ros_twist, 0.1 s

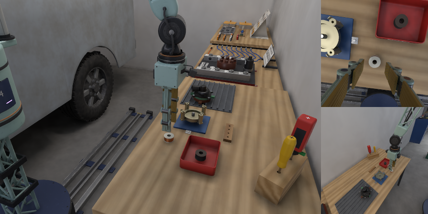R 778 168 90, 1 0 -100, 0 -100 0, 60. Base. Camera 985 -551 568, -28 83 -49, 94 33 2

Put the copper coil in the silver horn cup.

twist: {linear: {x: -0.001, y: -0.001, z: -0.028}, angular: {x: 0.00, y: 0.00, z: 0.00}}
gripper: {position: 0.060}
cmd_vel: {linear: {x: 0.000, y: 0.000}, angular: {z: 0.00}}
